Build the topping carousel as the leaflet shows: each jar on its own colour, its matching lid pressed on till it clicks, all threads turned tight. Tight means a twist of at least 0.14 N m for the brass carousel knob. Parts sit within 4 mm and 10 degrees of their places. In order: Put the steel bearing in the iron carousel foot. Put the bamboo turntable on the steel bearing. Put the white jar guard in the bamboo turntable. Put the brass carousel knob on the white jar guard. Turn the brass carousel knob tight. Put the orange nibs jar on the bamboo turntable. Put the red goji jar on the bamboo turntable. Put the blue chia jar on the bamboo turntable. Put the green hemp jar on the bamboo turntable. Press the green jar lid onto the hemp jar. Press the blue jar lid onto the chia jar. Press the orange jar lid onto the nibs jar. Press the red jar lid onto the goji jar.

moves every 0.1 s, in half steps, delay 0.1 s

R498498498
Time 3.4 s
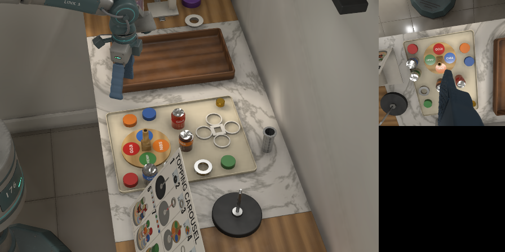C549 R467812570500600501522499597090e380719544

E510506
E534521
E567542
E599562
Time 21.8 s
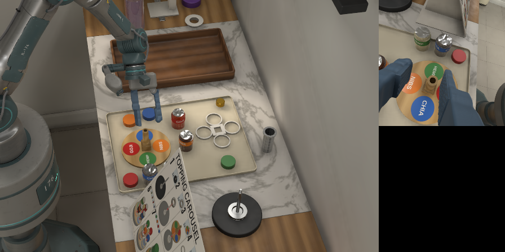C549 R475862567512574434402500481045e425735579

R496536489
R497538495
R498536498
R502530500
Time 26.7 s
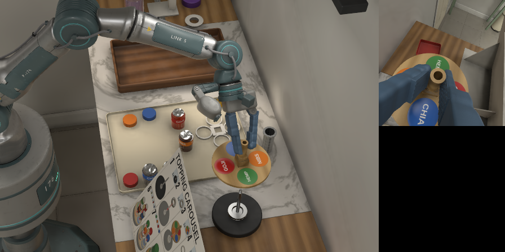C549 R546816506521575437405500469018e441739544

R505562493500498500500
R501558496
R498556499
R497554501
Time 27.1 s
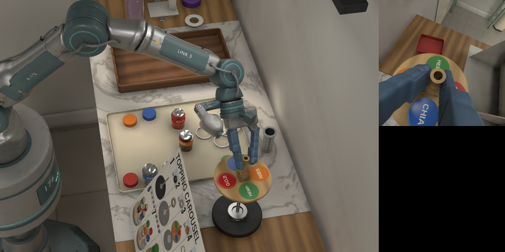C549 R548830504521574437405499468018e447744543

R496542500
R496528500
R496512499
hold
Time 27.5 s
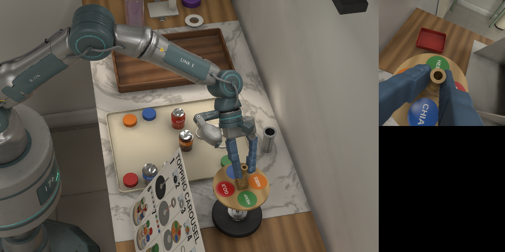C549 R548839504521574437405499468018e450747543

hold
hold
R498504499499500497500
R497514501
R497522501
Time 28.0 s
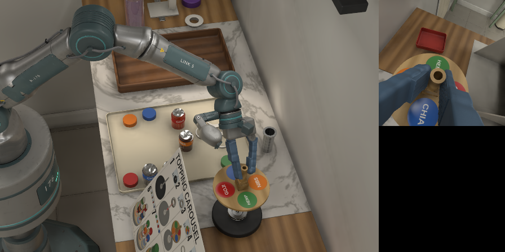C549 R548839504521574436405500468018e450747543

R498524499
R496524499
R496518499
R496508499
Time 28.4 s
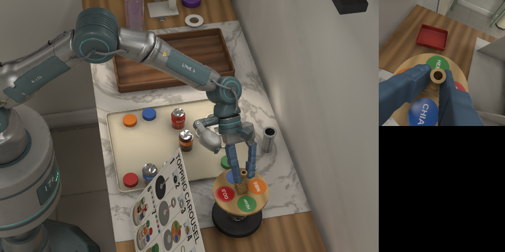C549 R548845504522574436405500468018e452749543

hold
hold
hold
R497512501
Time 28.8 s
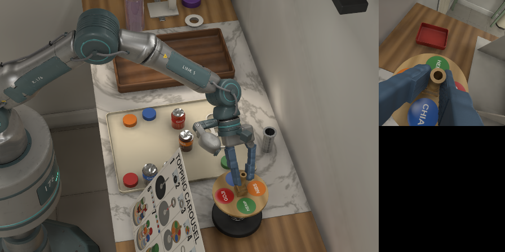C549 R548847504522574436405500468018e452750543

R497528501
R498544499
R498550499
R496552499
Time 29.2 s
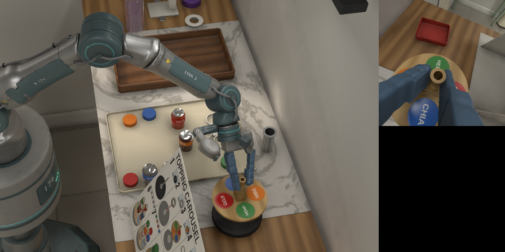C549 R548854504522574436405500468018e455753543

R496550501
R496542501
R498534499
R498524499
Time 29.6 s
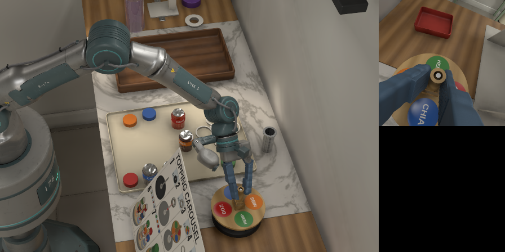C549 R548865504522574436405500468018e458759544

R498516499501500498524
hold
hold
hold
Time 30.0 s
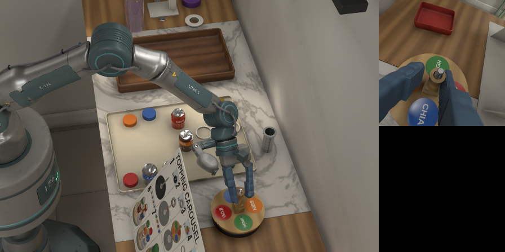C549 R548868504522574436405501468039e460761543

hold
hold
R494480498
R492456497
R492428499
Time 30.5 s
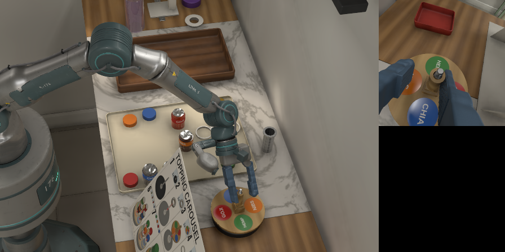C549 R548866504522574436405501468042e458758543

R494412506500500500518
R491418533499500502500
R486440563499502504500
R481476585497504503500
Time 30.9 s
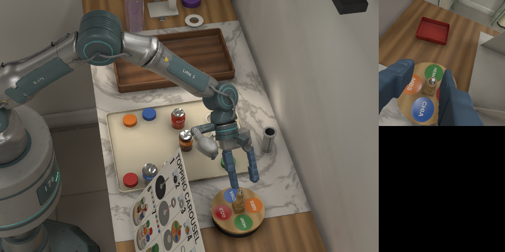C549 R546849509522574436405500468054e452750547

R478506596497504503500
R476522600499502504500
R477524598500502504500
R476524598500504504500
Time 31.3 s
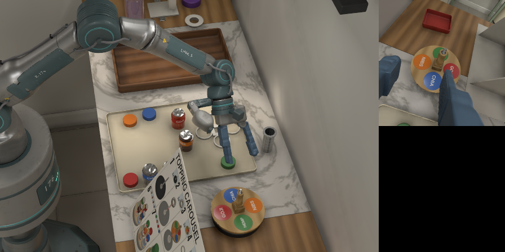C549 R542851531519573435405497470060e452752558

R476524596
R478524597498502504500
R477522597498502504500
R476524599500504504500
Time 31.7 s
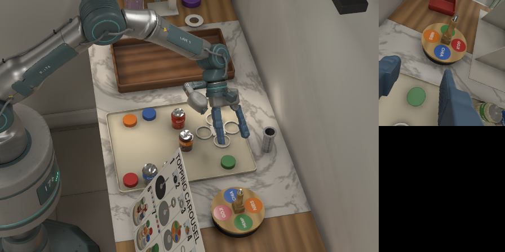C549 R538856550516573434404495472060e453756568

R475524597
R477524596501502503500
R479522590500502504500
R482522576
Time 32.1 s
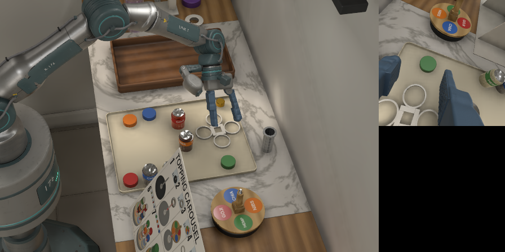C549 R533862574512573433404492474060e453766583

R485524558499502502500
R490524531
R494522510
R497512501
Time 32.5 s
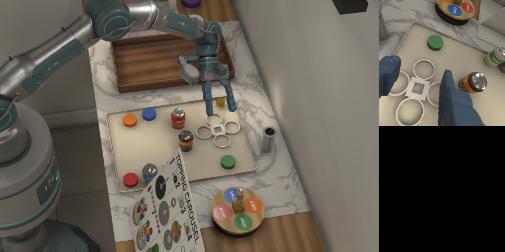C549 R530868585510573432404490475060e453772588

hold
hold
hold
R497512496
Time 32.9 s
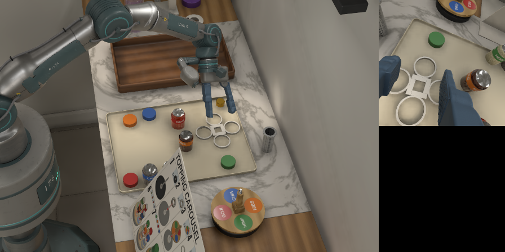C549 R530869586510573432404490475060e454773588

R498530495
R499546493
R499552493501498498500
R498552495
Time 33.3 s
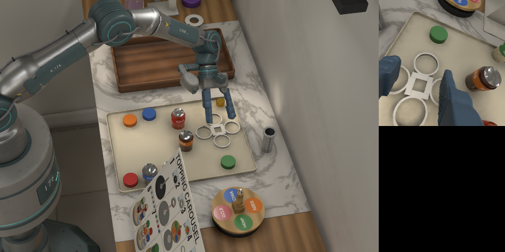C549 R531879585511573432404490474060e456778589

R497544496
R501530498
R503518499
R501506498
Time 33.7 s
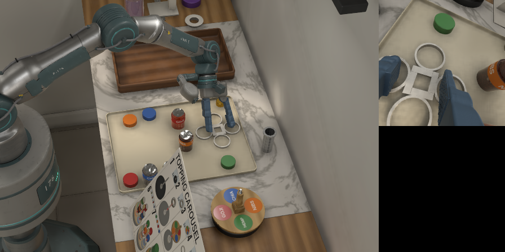C549 R531887584511573432404490474060e457783589

hold
R496498498500500500482
hold
hold
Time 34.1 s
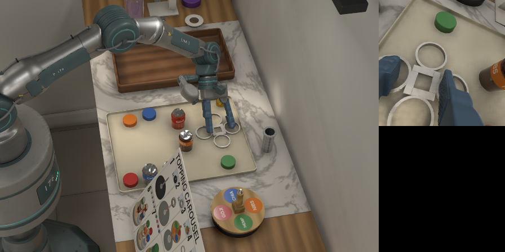C549 R531887584511573432404491474055e458784590

hold
hold
hold
R498496499500500500492
hold
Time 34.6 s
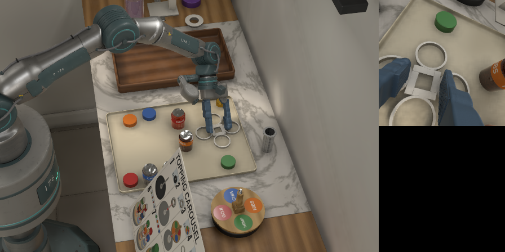C549 R531887584511573432404490474047e458784590

hold
R497478498
R497454496
R499426490
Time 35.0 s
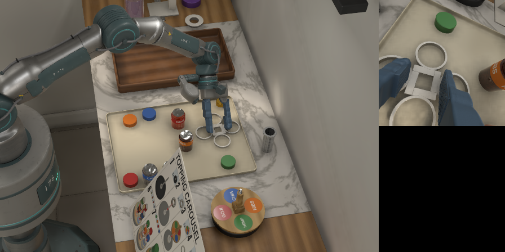C549 R531886584511573432404490474047e457783589

R503410479
R504408459
R507418438
R510434419500500500500
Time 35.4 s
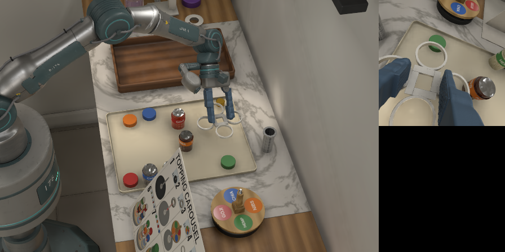C549 R532867578511573433404491474047e454767582

R512450406
R514464400
R515472399
R515474399500498500500
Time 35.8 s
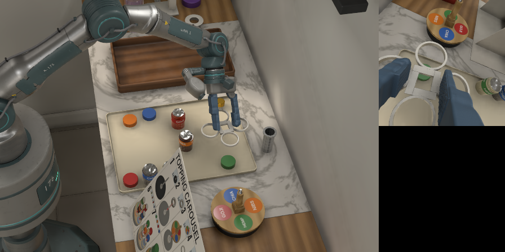C549 R535858560511573433404491474047e453760573

R513474398
R512474397
R514474398498498499500
R514474398
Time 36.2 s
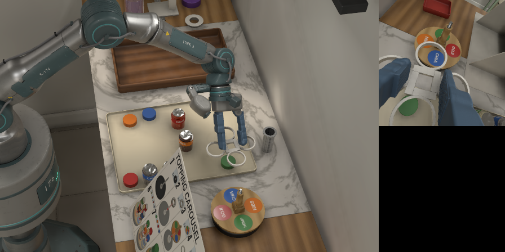C549 R539853538512574433404490473047e454755561

R513474397
R513474399
R511478405
R511494421
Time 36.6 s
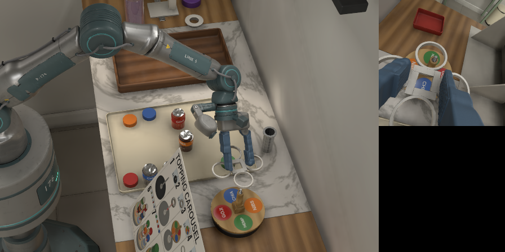C549 R543848513512573433404490472047e454752547

R508510442498498499500
R504520470
R497522489
R497512498
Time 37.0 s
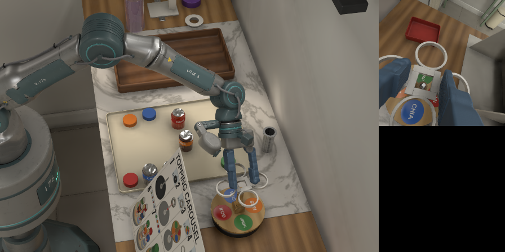C549 R545851502513573433405490472047e456754543

hold
hold
R496510502500504500500
R495522504500506500500
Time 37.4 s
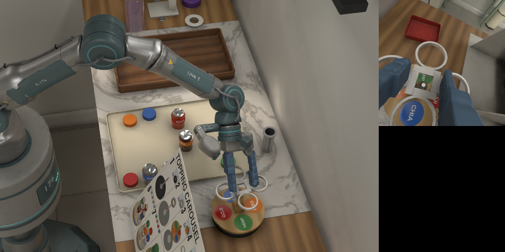C549 R545852502513573433405490472047e456755543

R496536502
R497544501501502503500
R498552499503500506500
R501556498506500510500
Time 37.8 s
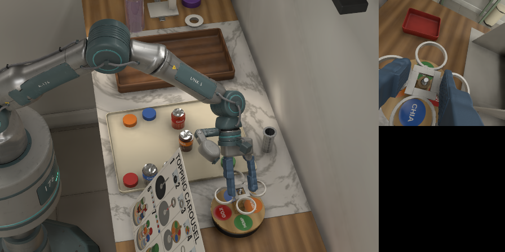C549 R545861503509573432404489475047e461762544

R499544497505500508500
R498528499503500502500
R498512499
R498506499
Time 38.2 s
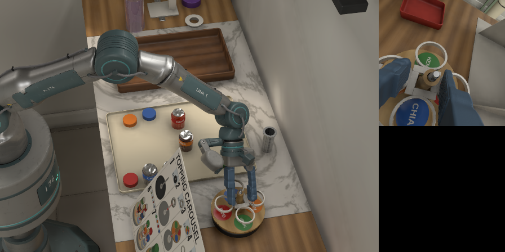C549 R545869503506575434405485474047e463766543

R496502499
R494500501
R494498501
R494498501
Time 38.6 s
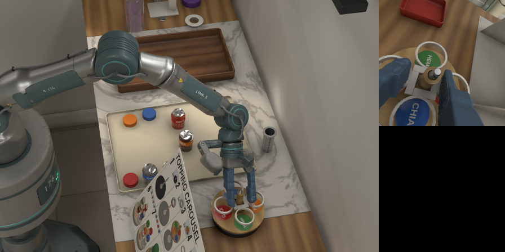C549 R545871503506575435405485474047e463767543

R494502501499500497500
R497504501497500493500
R497506501495500492500
R497508501495498492500
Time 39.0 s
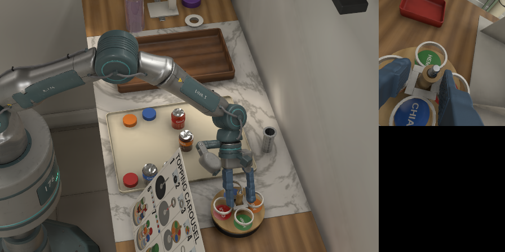C549 R545872503508574433404488475047e463767544

R497506501
R497500501501500498500
hold
hold
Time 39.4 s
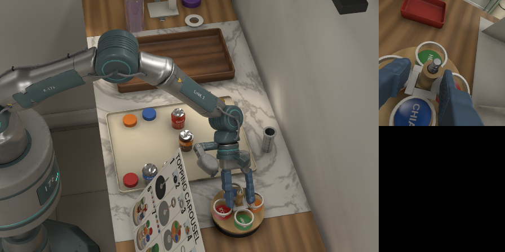C549 R545873503511573432404490474047e463767544

R497496501500500500510
R497496501500500500509
hold
hold
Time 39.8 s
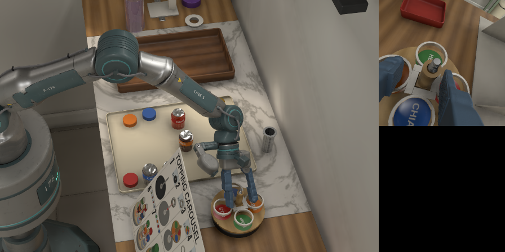C549 R545873503510573432404490475057e463767544

R497486498
R495468497
R493442501501502498500
R494416506505508498500
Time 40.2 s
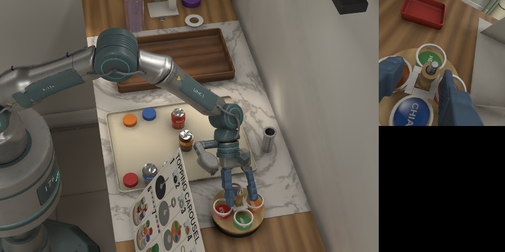C549 R544869503511573432404490475056e461763544

R494422531521526495500
R492456565545552491500
R495488593559570486500
R496506604562578483500
